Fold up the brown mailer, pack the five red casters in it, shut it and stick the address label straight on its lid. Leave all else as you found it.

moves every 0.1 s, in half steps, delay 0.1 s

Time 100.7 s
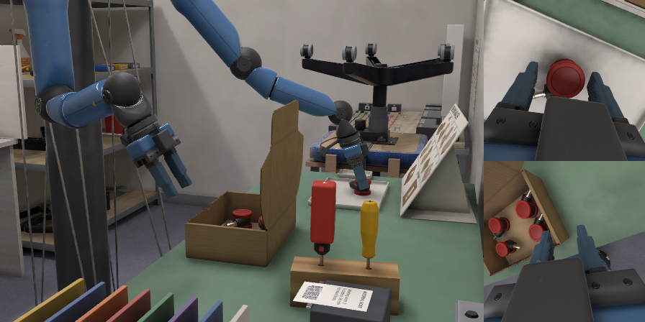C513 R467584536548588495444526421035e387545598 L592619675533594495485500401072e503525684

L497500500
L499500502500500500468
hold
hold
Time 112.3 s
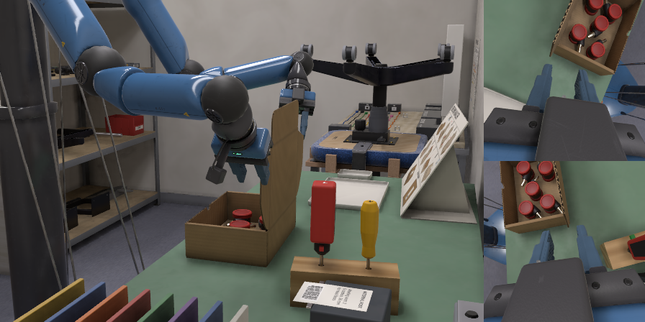C513 R505573517521571568595501470035e432521528 L535571623486576437401492512035e465532667

L515504476487524491500
R498498499 L504514473490518493500
L501512481493510495500
hold
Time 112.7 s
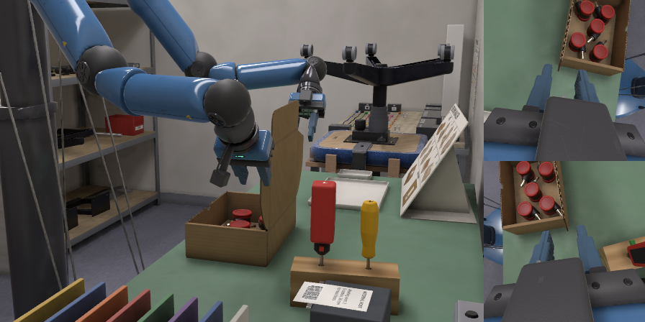C513 R506573517521571567595500470035e432522528 L538572619479571433404499529035e470528666

L500498500500500500500
hold
L499500502
hold
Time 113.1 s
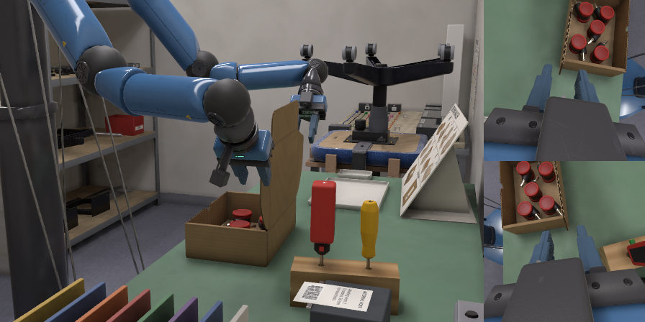C513 R505572517521571567595500470035e432521528 L538572618479570432405500530035e471528666

R499500502
R500498503
L499500502
hold
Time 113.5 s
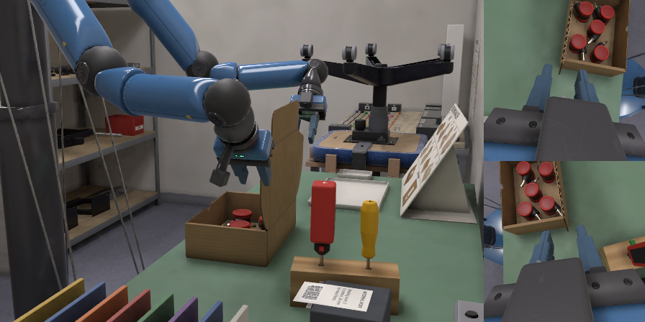C513 R506572517521571567595500470035e432522528 L538572618479571432405500530035e471528666

hold
hold
R502508511 L499508492
R507518522 L497520483
R508528530 L495528477
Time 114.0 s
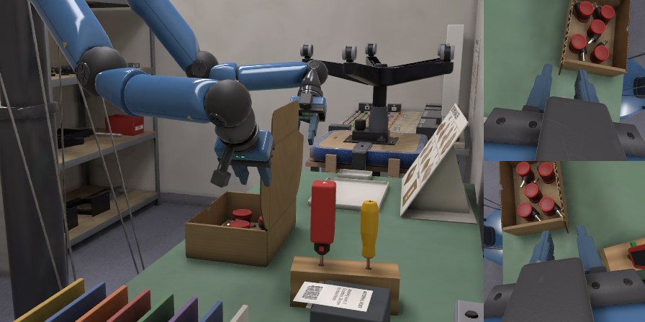C513 R506574519521571567595500470035e432522529 L537574617479570432405500530035e470528665

R510532534 L492530473
R508530530 L491528474
R507522522 L492520480
R504512512 L495510489
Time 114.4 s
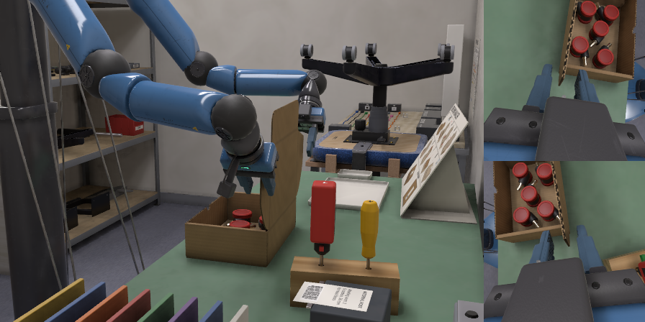C513 R508580525521571568595500470035e433523532 L536580611479570432405500530035e470528663

hold
hold
R500498500500500500465 L500498500500502500465
hold
hold
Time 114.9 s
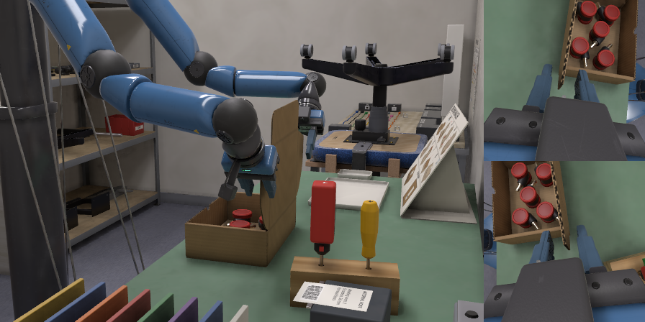C513 R508581526521571568595500470035e433524533 L535581610478570432405500531035e470528662

R498500499
hold
L499500502
hold
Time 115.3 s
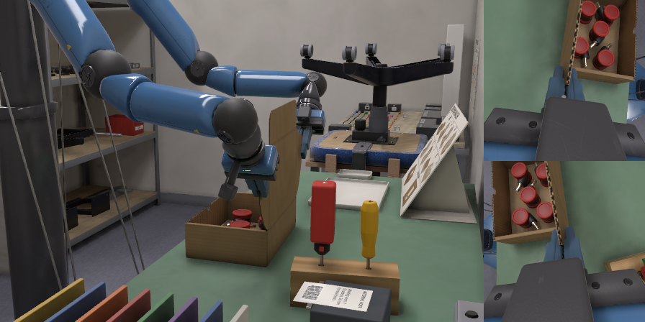C513 R508581526521571568595500470006e433524533 L536581610478570433405500531006e470528662

hold
R496500502500510500500 L496500502502490501500
R492500504500520500500 L492500501502480501500
R488500506500528500500 L486500502500472500500
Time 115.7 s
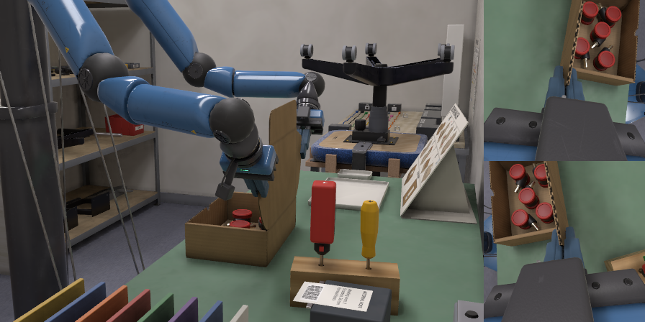C513 R508581526524571566594500465006e431525534 L535581610481571432403500526006e469529663

R485500507501534498500 L482500502500466500500
R486500510501538498500 L482500502500462500500
R487498511500538500500 L483500500500462500500
R489498512500536500500 L483500496501464498500
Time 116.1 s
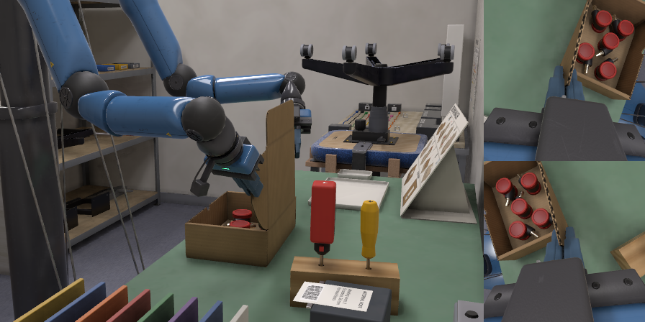C513 R505581528541571558581500442006e419535541 L532581611500571429400500500006e455537665

R489500512500536500500 L485500494501464498500
R490498515498538499500 L483500493500464500500
R490498517498538499500 L483498493500464500500
R490498517500536500500 L483498493500464500500
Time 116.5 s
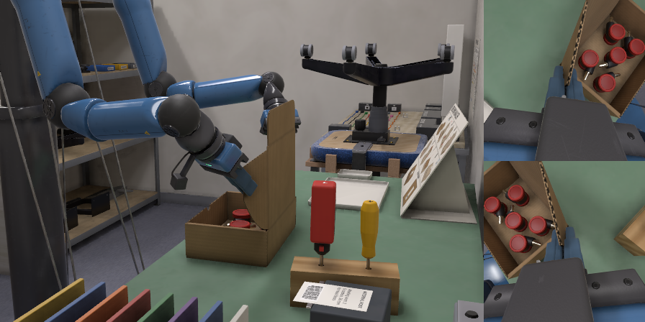C513 R502581530555571544562500421006e407541551 L529581611519571432404500472006e440542666

R493498517501536498500 L483500490498464499500
R494500515501536498500 L485500490498464499500
R496498517500536500500 L485500490500464500500
R496498517498536499500 L486500488500464500500
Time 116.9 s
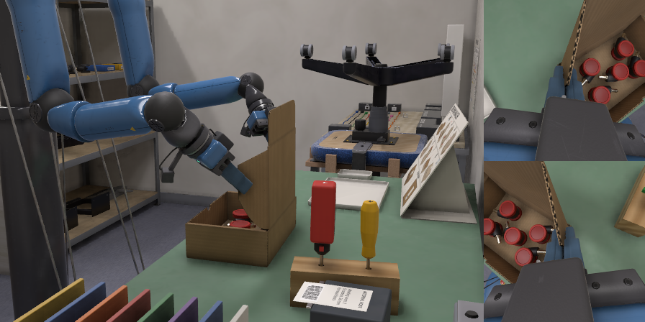C513 R501581533566571525534500406006e394545562 L525581609540571442417500444006e426545668

R494498518500536497500 L485500487498464499500
R496500519500536497500 L486500488500464497500
R497500518500536497500 L486500488500464497500
R497500518500536497500 L486500485500464497500
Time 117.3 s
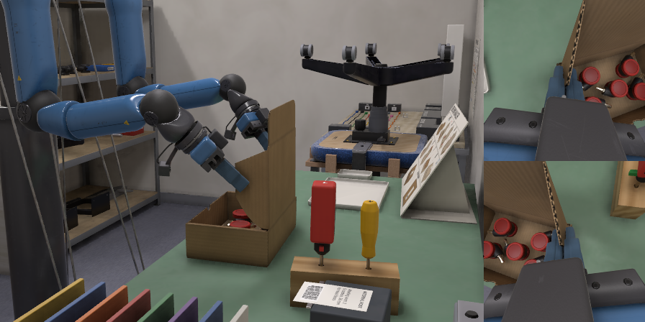C513 R500581537571570505507499400006e385545568 L522581607555570455437501423006e419545670

R499500519500536497500 L488502486498464496500
R499502519501536496500 L488502486496464495500
R497504518500536493500 L488504486496466495500
R494506518500534490500 L485506487496466492500
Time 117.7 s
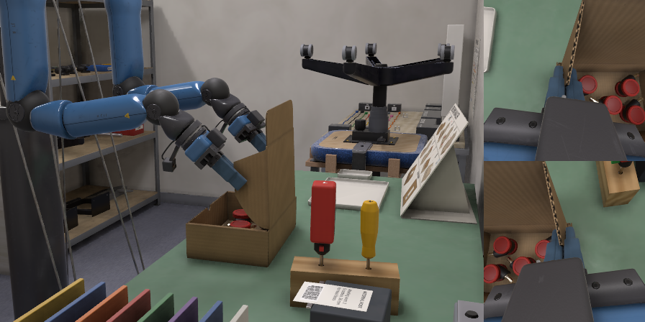C513 R499582541572567484479500402006e379545569 L519582604568567471460501408006e417545671

R490508517498532486500 L483510490494468488500
R487514515497526480500 L480514493491474481500
R482518512495518472500 L477518498489482475500
R479520509494510471500 L478522504490492473500
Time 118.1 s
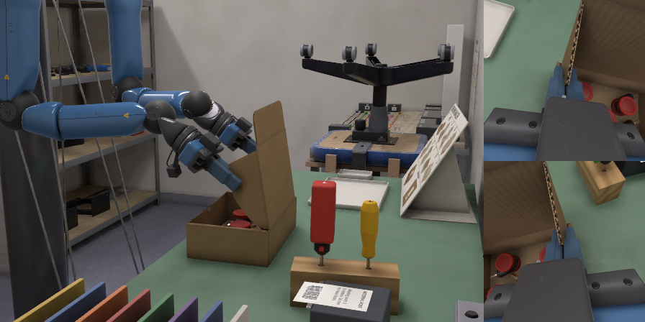C513 R497584544576556468461501408006e374545569 L516583603581556482479499402006e416545673

R480522508492504473500 L479524505490498473500
R482522504493500475500 L484524506492500477500
R486520502492498480500 L487522505496502482500
R489518502494498484500 L489520505497502483500
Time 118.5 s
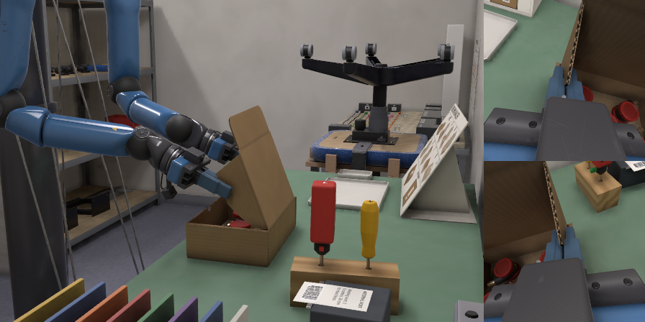C513 R493588546586536464460504408006e366543568 L511587604591537479479496402006e412545678

R490518500493500485500 L492520504496500485500
R491518499493500485500 L492520504496502485500
R491518499493498485500 L495520504497502483500
R494518498493498485500 L495520504499502484500
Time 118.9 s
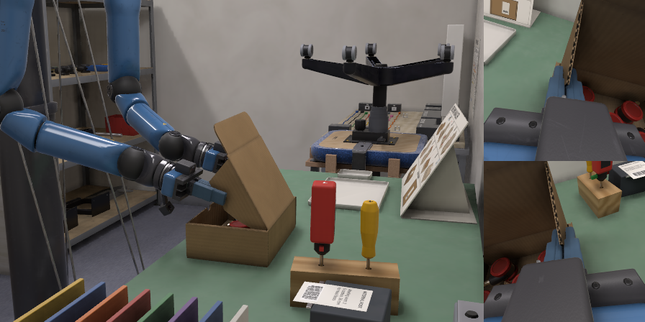C513 R490591546590523464462504407006e365543568 L509591605594523477477495403006e412545679

R494518498493498485500 L497520505498502486500
R494520498494498484500 L497520505497504483500
R492520497493496483500 L495520507497504483500
R496514499495498489500 L498514503498502489500
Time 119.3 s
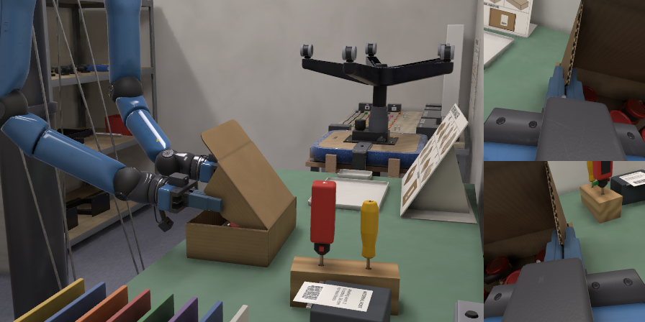C513 R488595547594507466466503406006e368544568 L507595606596507473473496404006e414545676

L500506500
hold
hold
R501500498499500502522
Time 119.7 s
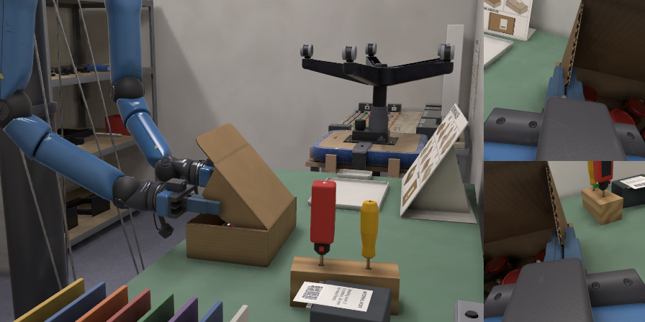C513 R488596547594505466466504406006e369544568 L507595606596505473473496404006e414545675

hold
R501502498500500500500
hold
hold
hold
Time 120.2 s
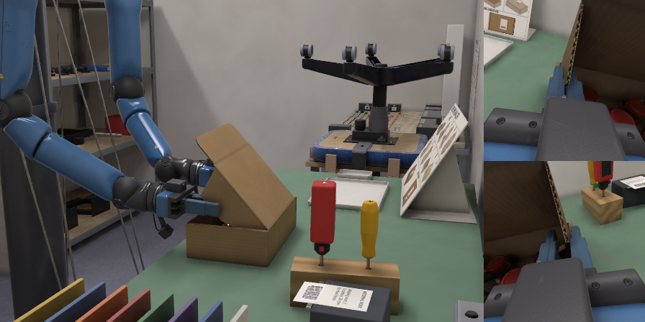C513 R488596547594505466466503406027e369544568 L507595606596505473473496404006e414545675

R492498501502500501500
R473500508504498505500
R450504511504498512500
R435502508499500522500
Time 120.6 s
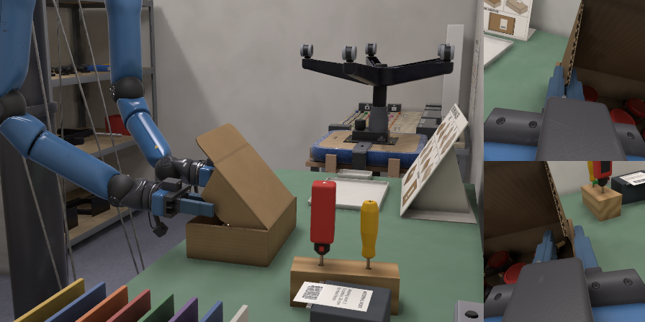C513 R484596548594509467466504406028e366543568 L507595606596505473473497404006e414545675

R434500503496502529500
R452496495492502531500
R466496488491502530538
R474496484490502527500
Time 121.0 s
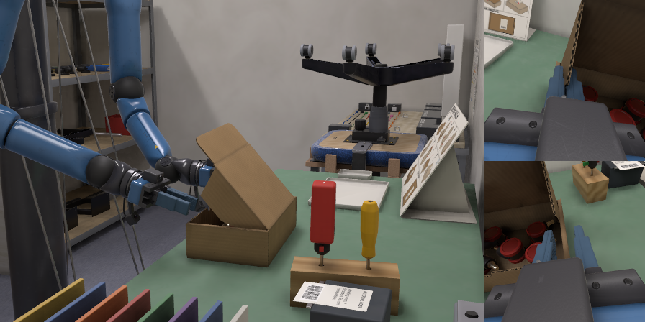C513 R471596548590528465466493406028e351539567 L507595606596505473473496404006e414545675

R478496487490500527500
R479494485490500527500
R478492482489500529500
R479490481488500531500
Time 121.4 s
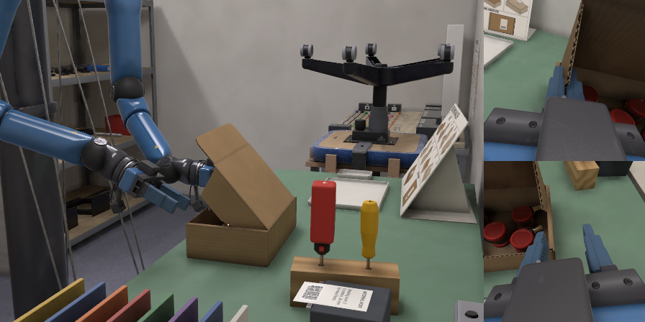C513 R465594544581545462469478408065e345536570 L507595606596505473473496404006e414545675

R481490479488498534500
R482486477487496535500
R485480477487494535500
R489476477486494534500
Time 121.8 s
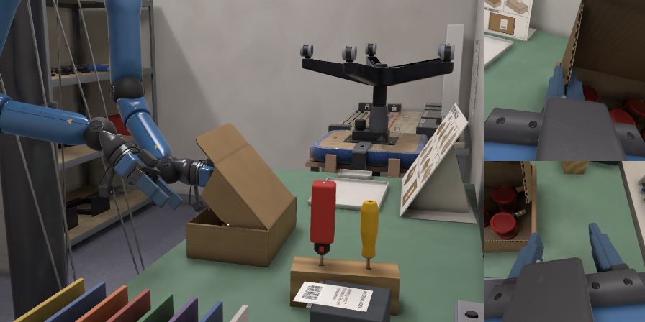C513 R461591540570559459477464410066e344535572 L507595606596505473473496404006e414545675

R496466475487492532500
R502456472487488532500
R517442473485484528500
R530430475483482524500
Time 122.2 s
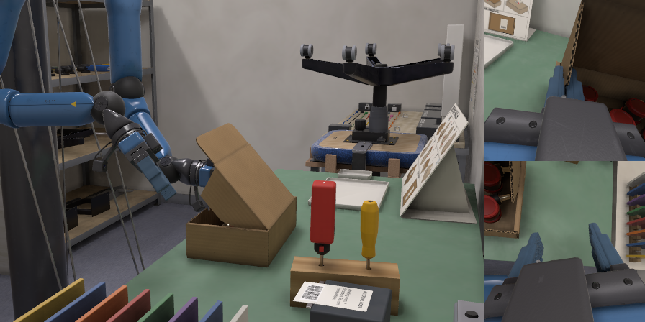C513 R461583534557570458495452413066e348537575 L507595606596505473473496404006e414545675

R544420480482478522500
R555416488484474518500
R564420499485472514500
R570428513485472514500
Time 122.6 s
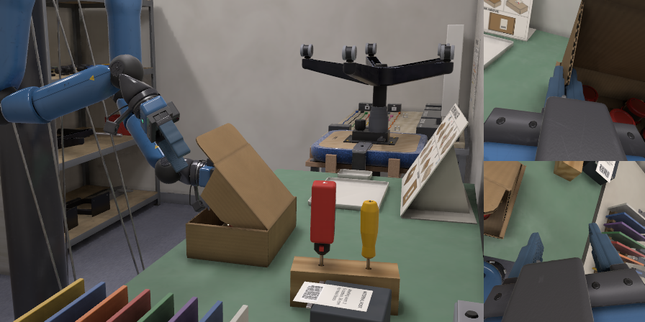C513 R471565531554574459518442420066e362542573 L507595606596505473473496404006e414545675

R568442529485472514500
R562456547487470515500
R551472563488470516500
R542482576491470516500
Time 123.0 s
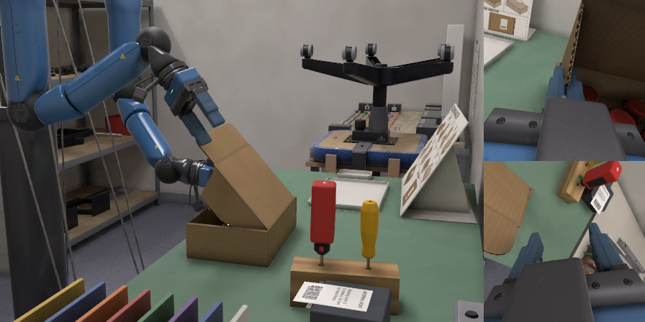C513 R487553541554576464545438436066e385545568 L507595606596505473473496404006e414545675

R535492586491468516500
R530498592494468515500
R524504601495468514500
R519508604496468512500
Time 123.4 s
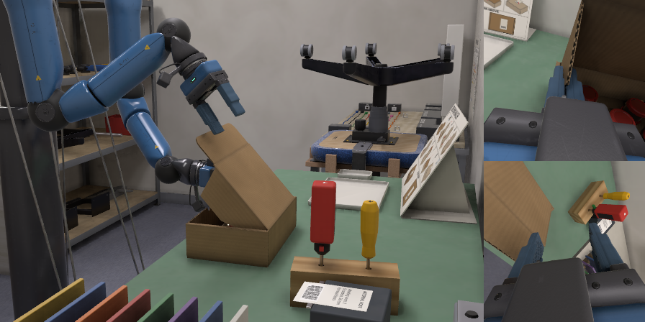C513 R493552558552580471563441450066e393545568 L507596606596505473473497404006e414545675

R516510602496468512500
R512510597497470510500
R508510582499474509500
R501512564500480507500
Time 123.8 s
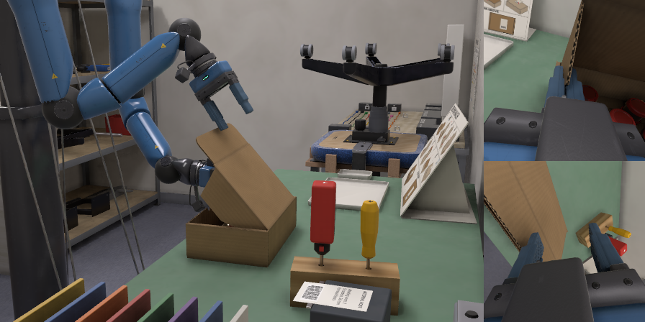C513 R496554581551584480578445469066e399544572 L507596606596505473473497404006e414545675

R485528541503488510500
R472544519506496512500
R475554507505500513500
R486562502504500515500
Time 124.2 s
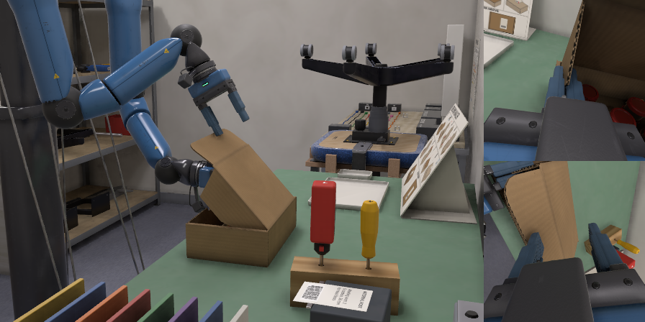C513 R493561588546588486584452473066e399544573 L506596606596505473473496404006e414545675

R501566498506500516500
R515564493506500516500
R528556488506500519500
R536546487506502519500
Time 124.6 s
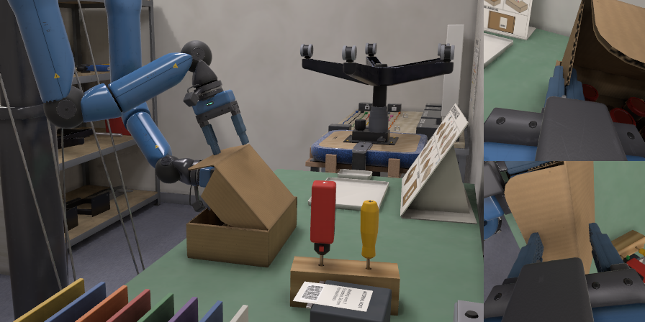C513 R493574588533594489590465472067e400544573 L507596606596506473473496404006e414545675

R538532488506502516500
R531520490505502513472
hold
R504500498 L496502502
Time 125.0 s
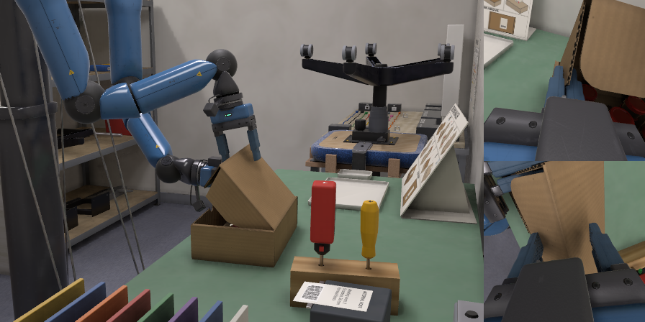C513 R499580586520598493593479471067e412541574 L507595606596506473474496404006e414545675

R497500500501500498500
R494500501
R498500499500502500500
R494504498
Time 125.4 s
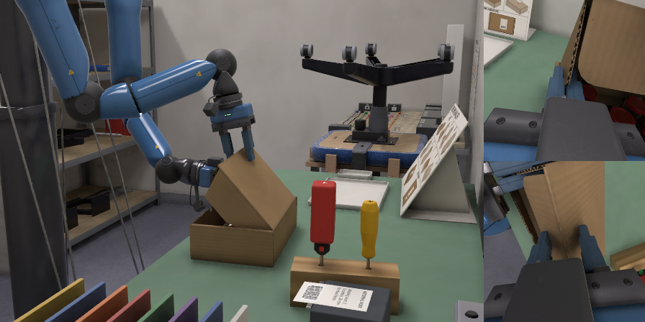C513 R498580587520598494593479471040e411541573 L507596606596505473473496404006e414545675

R496502499
hold
hold
hold
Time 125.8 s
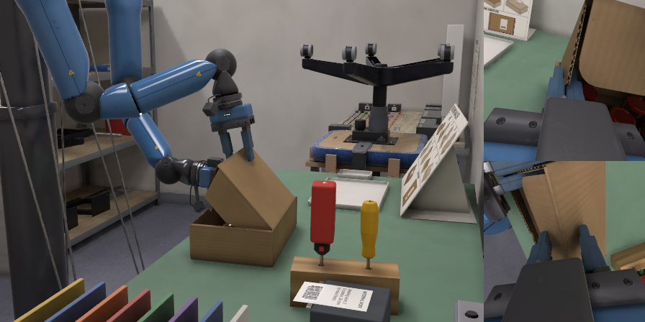C513 R498580587520598494593479471040e411542574 L507596606596505473473496404006e414545675

L500500500502500501522
hold
hold
hold
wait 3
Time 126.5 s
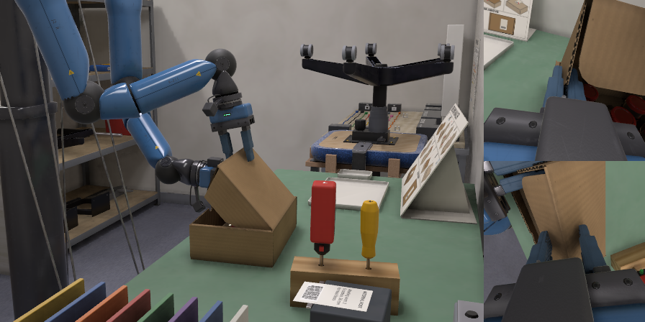C513 R498580587520598494593479471040e411542574 L507596606596505473473497404016e414545675

hold
L493500503
L478498504500498500500
L462498505
